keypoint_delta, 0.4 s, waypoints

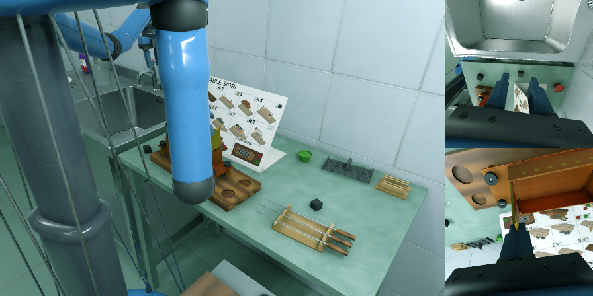R -46 499 943, 35 87 35, -70 0 71, 4. L -309 403 1411, 4 100 -5, 76 0 65, 36. Base. Camera 704, 0 51 86, 100 0 0

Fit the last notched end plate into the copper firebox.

R498534500497499502504499496 L500500500 B500500500
